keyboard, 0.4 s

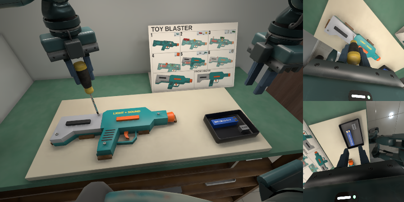R 279 239 317, 0 100 0, 13 0 -99, 30. L -191 233 347, 0 100 1, 84 0 55, 29. Base. Head -19 43. Camera 460, 0 68 73, 100 0 0

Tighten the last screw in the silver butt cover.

L> d1 w1 q49 x28
